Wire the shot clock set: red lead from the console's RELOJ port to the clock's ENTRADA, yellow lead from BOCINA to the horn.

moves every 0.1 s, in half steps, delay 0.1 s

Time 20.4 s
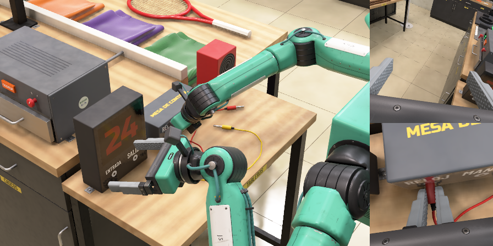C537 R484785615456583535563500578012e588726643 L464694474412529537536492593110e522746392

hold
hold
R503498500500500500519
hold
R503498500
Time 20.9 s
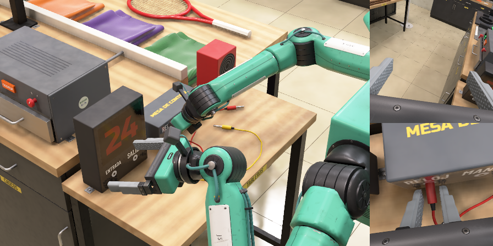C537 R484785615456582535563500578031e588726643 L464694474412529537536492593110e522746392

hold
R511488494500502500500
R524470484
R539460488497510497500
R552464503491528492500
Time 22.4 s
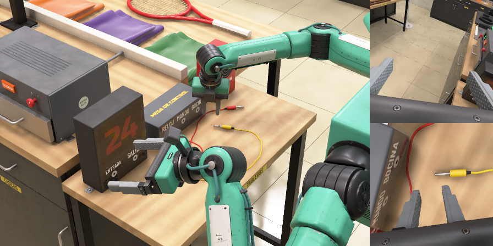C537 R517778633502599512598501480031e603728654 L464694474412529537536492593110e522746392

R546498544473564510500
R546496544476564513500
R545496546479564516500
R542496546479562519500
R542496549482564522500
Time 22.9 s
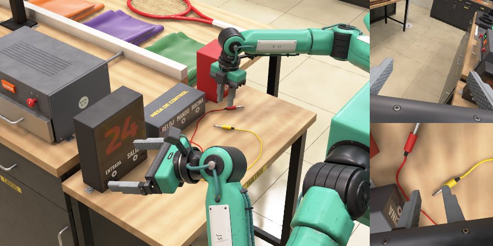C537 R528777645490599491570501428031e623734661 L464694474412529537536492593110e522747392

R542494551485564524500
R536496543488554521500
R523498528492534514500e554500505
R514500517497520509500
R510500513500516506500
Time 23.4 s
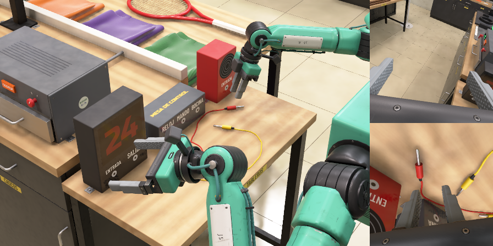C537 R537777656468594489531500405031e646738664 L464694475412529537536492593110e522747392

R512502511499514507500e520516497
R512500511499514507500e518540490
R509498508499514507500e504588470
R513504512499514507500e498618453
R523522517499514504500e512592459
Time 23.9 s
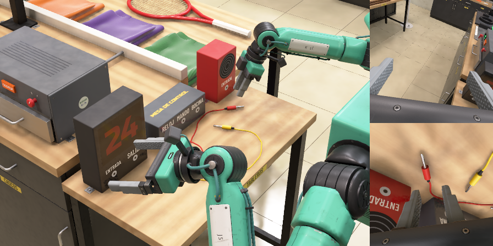C537 R539777658461592493517500402031e651747662 L464694474412529537536492593110e522747392

R526532514499512504500e522556471
R516520507500508503500e514526486
hold
R501498499
hold
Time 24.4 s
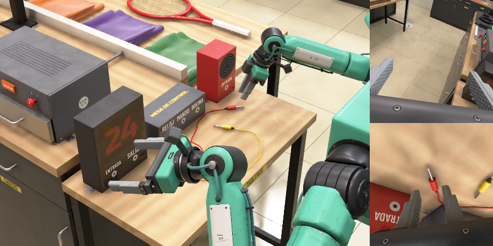C537 R543782661458591496510500400031e654761655 L464694475412529537536492593110e523747392

hold
R500502500
R482516496500494500500
R463534492500490500500
R453542491500490500500
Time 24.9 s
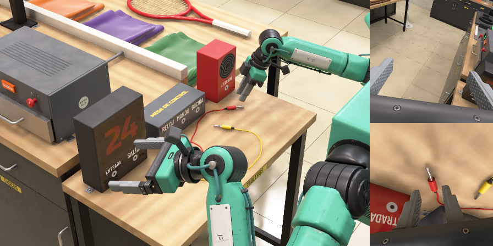C537 R540784660458591495513500401031e653761655 L464694474412529537536492593110e523746392

R460542492501492501500
R474534495
R489526497
R496514499499500501500
hold
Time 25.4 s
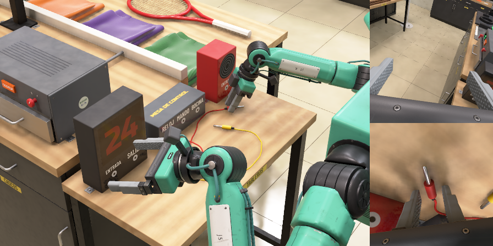C537 R532794659458591493517500402031e645765652 L464694474412529537536492593110e522747392

hold
R501500499500500500469
hold
hold
hold
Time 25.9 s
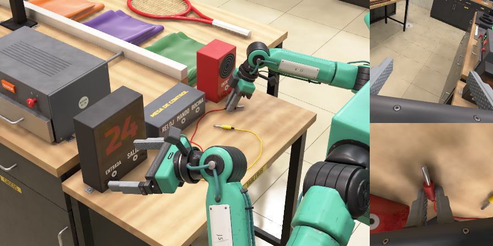C537 R531794659458591493517500402013e645766652 L464694474412529537536492593110e523747392

R503498500
R503488500
R503476500
R503468500
R501470499
R500480500
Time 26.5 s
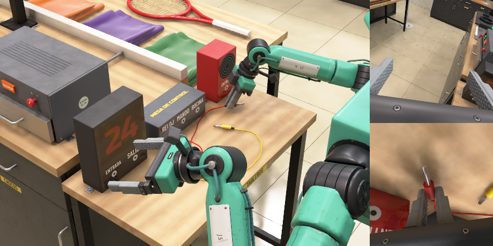C537 R532790659458591493517500402013e644764653 L464694474412529537536492593110e523747392

hold
hold
R503498500
R504498499500496500500
R511498491500480500500
R518498484500462500500
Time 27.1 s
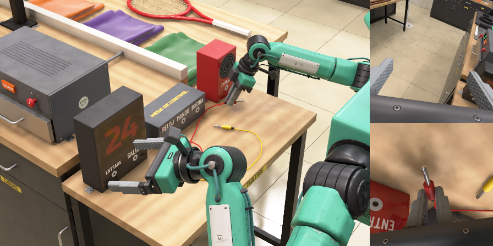C537 R532788659458591492518500402013e644763653 L464694474412529537536492593110e523747392

R528498477500444500500
R532498472499432501500
R536498471499428501500
R535498472500428500500
R532502475500434500500
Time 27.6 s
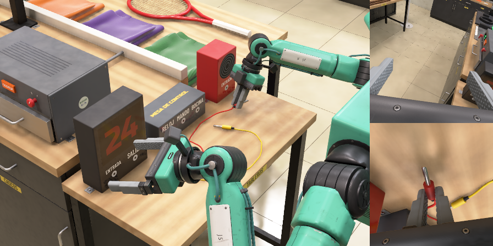C537 R538788653468591473565500424013e646761655 L464694474412529537536492593110e523747392

R526510478500446500500
R518524487500466500500
R508532494500486500500
R504524499
R503508500500500500519
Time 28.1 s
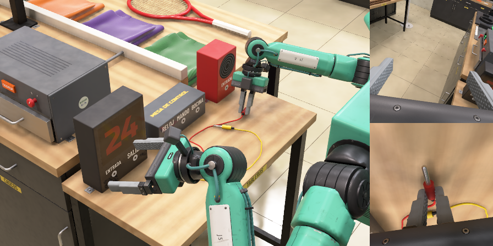C537 R544793649481591462589500455013e645760655 L464694474412529537536492593110e523747392

hold
hold
hold
R503498500503500500500
R503500503520500491500
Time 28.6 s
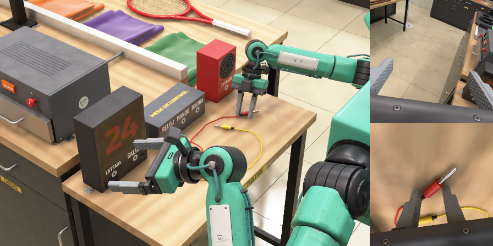C537 R544794649481591462589500455032e645761655 L464694474412529537536492593110e523747392

R504502504536500482500
R503500503542500479500
R503502503542500479500
R503500500546500478500
R503500500548500476500e449474504
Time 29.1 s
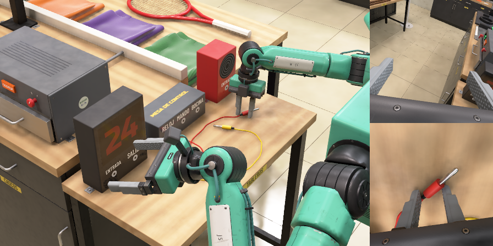C537 R544794649495599490589500455032e639757656 L464694474412529537536492593110e523747392

R503498500546500475500e446456510
R503498503546500475500e442442511
R506498506543500478500e445440508
R507498507542500479500e445442503
R507500507535500481500e449450498
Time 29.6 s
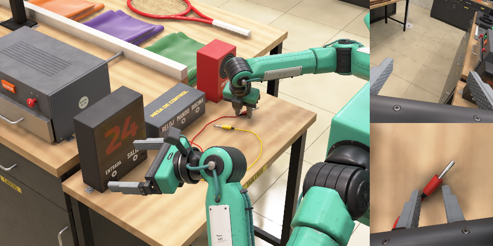C537 R544793649516593532589500455032e625745658 L464694474412529537536492593110e522746392

R506500506528500485500e455460495
R504500504514500491500e473478496
R506502503504500496500
hold
R504502501
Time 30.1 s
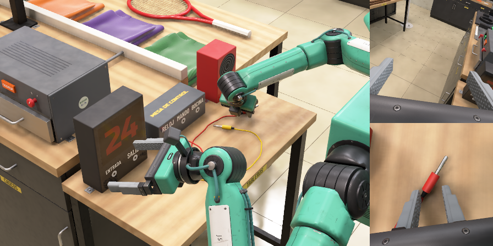C537 R544793650525583550590500455032e616736658 L464694474412529537536492593110e522746392

hold
hold
R504488501500508500500e492486500
R504476504500518500500e484466502
R504476507499534499500e473452499
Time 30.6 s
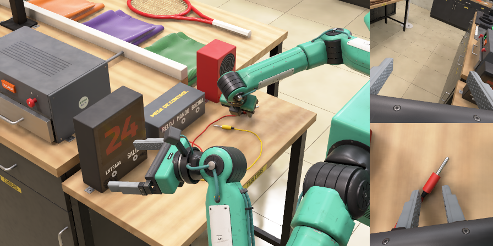C537 R545792651526582550589500454032e616735658 L464694474412529537536492593110e522746392

R506486506499548499500e466448495
R504492507500556500500e463444492
R504494507500556500500e467448491
R504494507499548501500e474462492
R503494506499538501500e484474493
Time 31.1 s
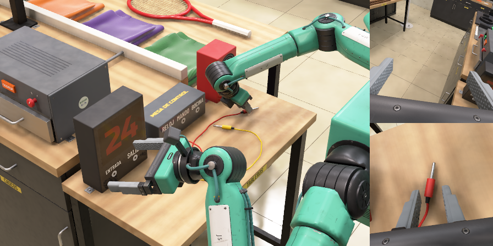C537 R545789653545582535562500421032e608721657 L464694474412529537536492593110e522747392

R503496503500520500500
R503498500500506500500
hold
R503498500
R504500501
R506508503e496494499
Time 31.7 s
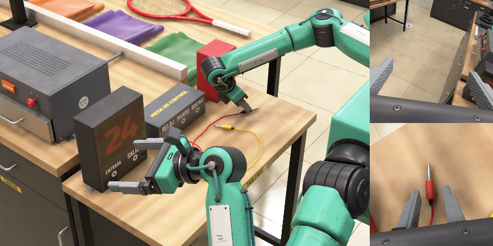C537 R545788653550583526547500412032e606718656 L464694474412529537536492593110e523747392

R507518507e499494499
R507522507e499498499
R507520507e494496497
R504514504
hold
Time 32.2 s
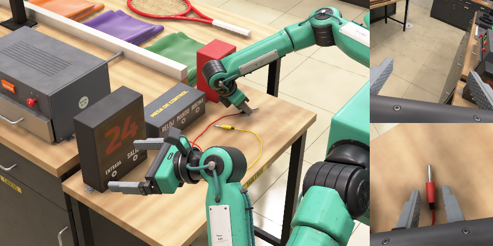C537 R547793655550583526547500412032e606717656 L464694474412529537536492593110e523747392

R503500500
R503500500500500503468
hold
R503498500500500500500
hold
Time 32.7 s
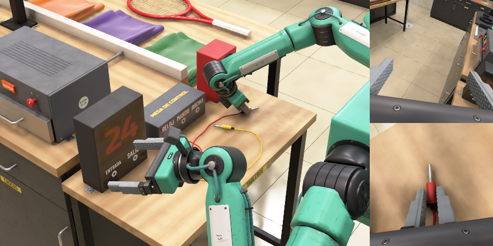C537 R547794655549583526547500412013e606717656 L464694474412529537536492593110e522747392

R503494500
R503472500
R503448500e500462503
R503432500e499436499
R501432501e493426493
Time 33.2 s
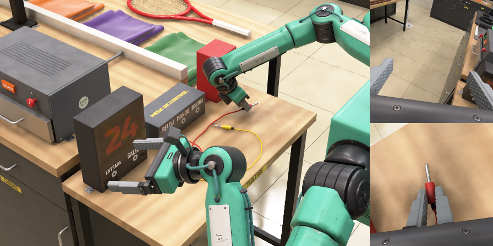C537 R547786655549583527547500412013e606709657 L464694474412529537536492593110e523747392

R501456501e493452493
Re496484496
hold
R503498500
B500501500
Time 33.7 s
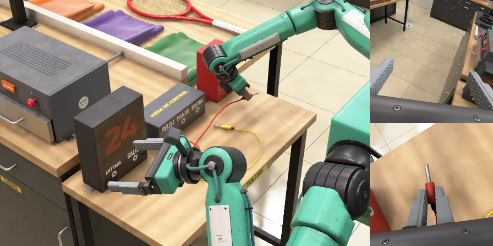C537 R547779655549583526547500412013e606702656 L464694474412529537536492593110e522746392

B500510500
B500525500
B500539500
B500545501
B500544501
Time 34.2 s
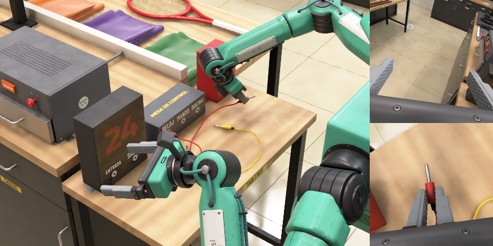C537 R542779648549583526547500412013e600702649 L459694468412529537536492593110e517747385

B500534500
B500518500
R510502510
hold
hold
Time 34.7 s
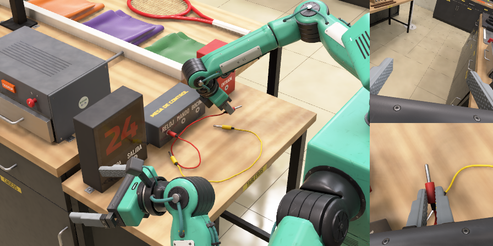C537 R531779636550583527547500412013e591702638 L449694455412529537536491593110e507746373

hold
hold
hold
hold
hold
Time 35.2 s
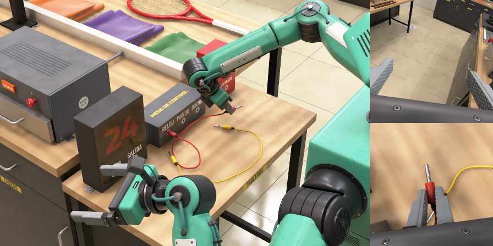C537 R531779636550583527547500412013e591702638 L449694455412529537536491593110e508747373

hold
hold
R501472496500482500500
R498442493500464500500
R496412490500448500500
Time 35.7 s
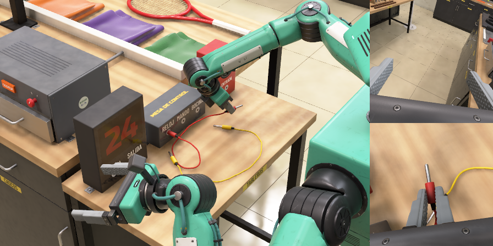C537 R532777636548583529551500414013e591701638 L449694456412529537536492593110e508747373

R494398486500436500500
R493392485500432500500
R491392483501430499500
R485394478501430499500e535436495
R480398469500432500500e532440492
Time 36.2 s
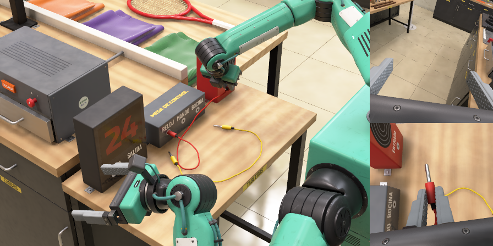C537 R529751632525582551590500456013e600684638 L449694456412529537536491593110e508747373

R468408455500432500500e522448488
R455420443500432500500
R441440426500438500500
R432458415499444501500
R425480408499454501500
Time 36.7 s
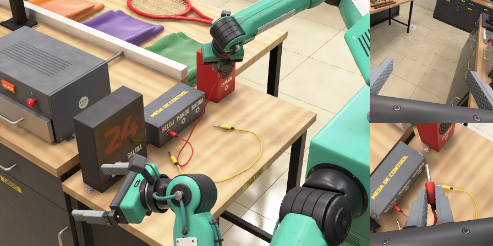C537 R518728619491582557599499517013e603671634 L450694456412529537536492593110e508747373

R425496408500464503500e431492462
R425506408501470501500
R425510408499472501500
R426514410499474501500
R426514410499474501500
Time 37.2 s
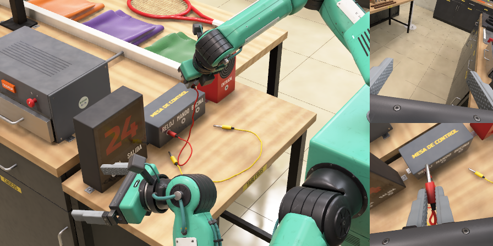C537 R497727594472582550587499549013e585670624 L449694456412529537536491593110e508746373

R426518410499474501500e430514443
R425524411499474501500e431518442
R428538417500474503500e434530445
R432552424500476503500e438540449
R441574438499480501500e442550453
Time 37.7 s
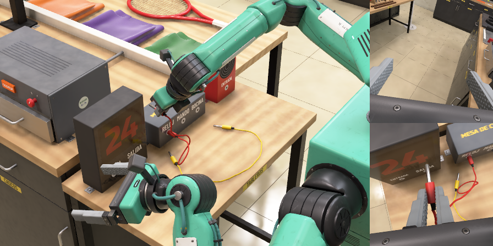C537 R476734570461582542573500568013e566675609 L449694456412529537536491593110e508746373

R450588454499484501500
R467602477499490501500
R480612495
R486608509
R485598516
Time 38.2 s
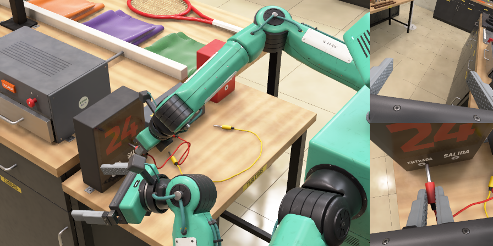C537 R464759560456582537564500577013e554690601 L449694456412529537536492593110e507746373

R479568522
R478538520501498501500
R486514514
R497504506500500500500
hold
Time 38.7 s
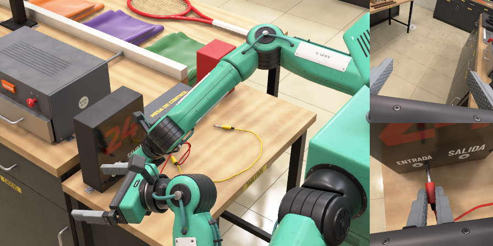C537 R458775564455582537563500577013e552701600 L449694456412529537536492593110e508746373

hold
hold
hold
R504496501
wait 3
R494514494
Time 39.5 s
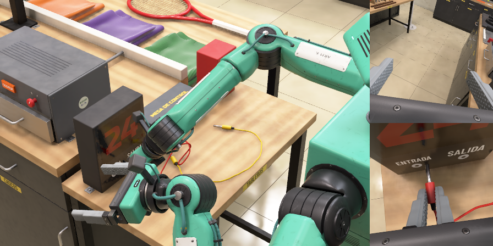C537 R458775565456582537564500577013e552701600 L449694456412529537536492593110e508746373

R488530489
R483542486
R481540488500498503500
R484530493
R489516500
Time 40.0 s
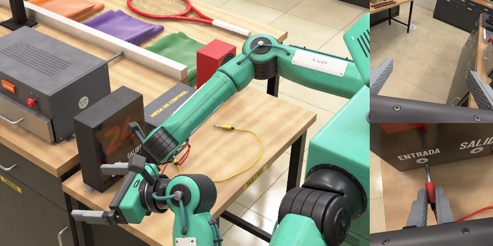C537 R454783562456582536563500577013e549707596 L449694456412529537536491593110e508746373

R490506504
R492498509e493498487
R492496509e494496489
R493496507e496504493
R497498506
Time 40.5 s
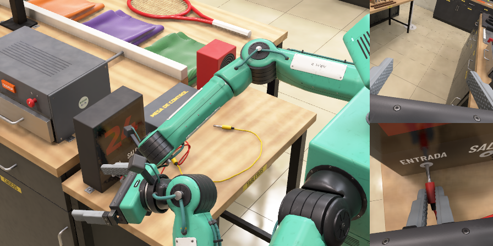C537 R451785563455582536563500578013e547708593 L449694456412529537536492593110e507746373

hold
hold
hold
R494498506
R488498513
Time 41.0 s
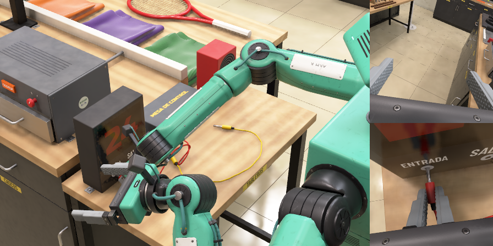C537 R450785564455582536563500578013e547709594 L449694456412529537536492593110e508746373

R485498516
R481496520
R479498519
R476498522
R479498522
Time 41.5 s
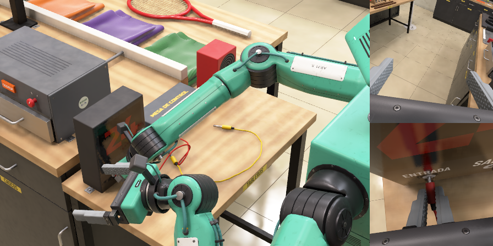C537 R447785566456583535563500578013e547711592 L450694456412529537536492593110e507746373

R489498514
R500498506
R506498500
hold
hold
